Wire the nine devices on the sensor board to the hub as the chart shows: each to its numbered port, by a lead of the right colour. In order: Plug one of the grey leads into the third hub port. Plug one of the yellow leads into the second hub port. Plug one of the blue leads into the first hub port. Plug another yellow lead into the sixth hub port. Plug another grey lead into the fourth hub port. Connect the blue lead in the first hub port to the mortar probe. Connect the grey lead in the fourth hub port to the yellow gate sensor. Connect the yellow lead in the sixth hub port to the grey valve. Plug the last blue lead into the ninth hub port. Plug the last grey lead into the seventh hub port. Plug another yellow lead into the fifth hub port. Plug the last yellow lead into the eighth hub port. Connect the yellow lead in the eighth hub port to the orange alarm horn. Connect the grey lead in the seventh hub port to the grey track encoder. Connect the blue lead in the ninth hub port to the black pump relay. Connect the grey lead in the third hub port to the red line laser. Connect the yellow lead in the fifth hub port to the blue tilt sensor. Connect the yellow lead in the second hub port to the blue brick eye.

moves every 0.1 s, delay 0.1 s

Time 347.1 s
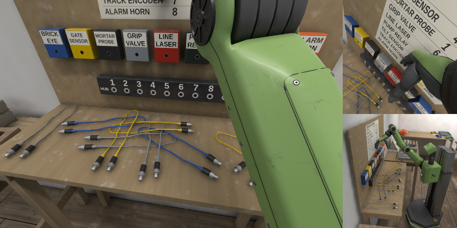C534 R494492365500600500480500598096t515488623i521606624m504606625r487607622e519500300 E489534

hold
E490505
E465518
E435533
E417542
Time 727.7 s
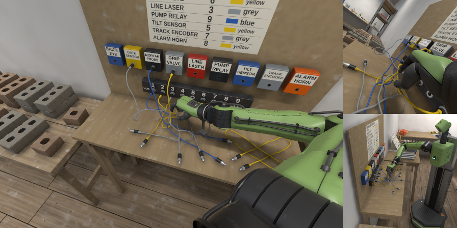C546 R505620369461584537435446553015t515526624i515568626m507543574r490540566e602572305 E466546

R499481499e500482501
R500476499e500475502
R501473500e500472503
R501474500e500474502
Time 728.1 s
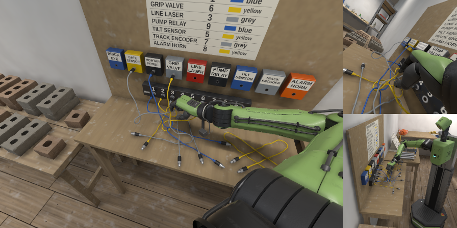C546 R504619369461584537435446554015t515526624i515568626m507543574r490540566e602570305 E466546

R501476499e500477501
R501478499e500479499
R501478499e500479500
R501477499e500479500
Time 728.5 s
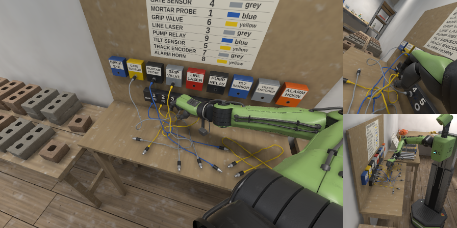C546 R504619369461584537435447554015t515526624i515568626m507543574r490540566e602571305 E466546

R501476499e500477501
R501477499e500478500
R501477499e500479500
R501480499e500482498
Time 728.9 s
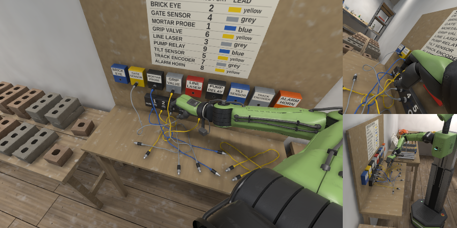C546 R504619369461584537435447554015t515526624i515568626m507543574r490540566e602570305 E466546

R501485499e500488496
R501492500e500495497
R500498500
hold
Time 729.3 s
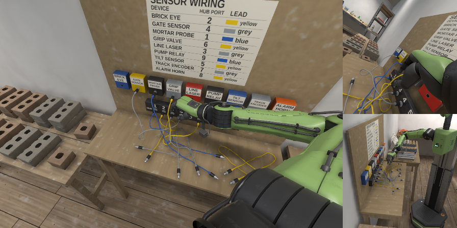C546 R505621369461584537435446553015t515526624i515568626m507543574r490540566e602573304 E466546

hold
hold
hold
hold
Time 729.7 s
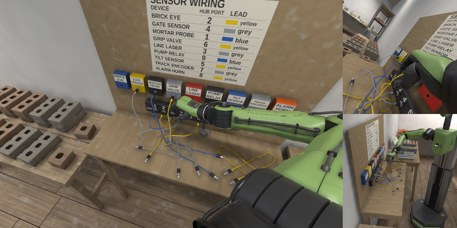C546 R505621369461584537435446553015t515526624i515568626m507543574r490540566e602573304 E466546

hold
B500500502
B500500512
B500500528
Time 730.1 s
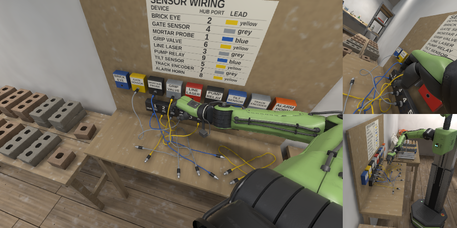C546 R505621369461584537435446553015t515526624i515568626m507543574r490540566e602573304 E466546

B500500545
R498500500 B500500557
R498499500500500500500 B500500565
B500500568
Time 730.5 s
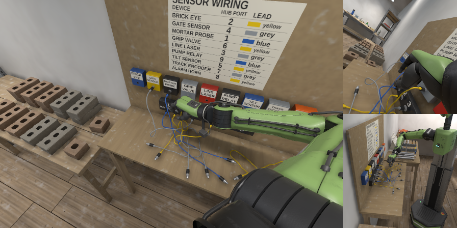C546 R505621368461584537435446553015t515526624i515568626m507543574r490540566e599573307 E466546

B500500567
B500500561
B500500552
B500500539
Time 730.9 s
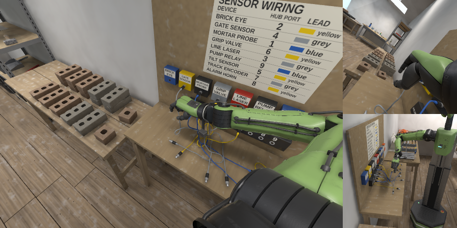C546 R505620369461584537435446553015t515526624i515568626m507543574r490540566e602573304 E466546

B500500522
R501500500
hold
hold
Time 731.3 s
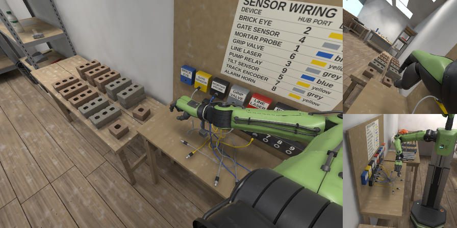C546 R505620369461584537435446553015t515526624i515568626m507543574r490540566e602573304 E466546

hold
hold
hold
hold
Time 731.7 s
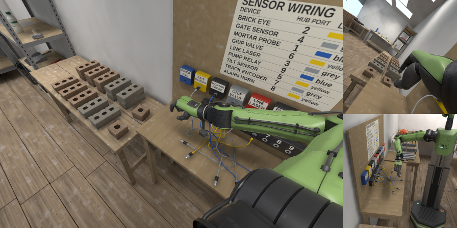C546 R505620369461584537435446553015t515526624i515568626m507543574r490540566e602573304 E466546

hold
hold
hold
hold
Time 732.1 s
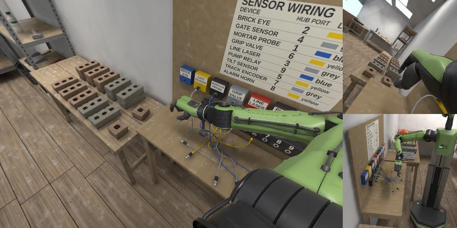C546 R505620369460584537435446553015t515526624i515568626m507543574r490540566e602573304 E466546

hold
hold
hold
hold
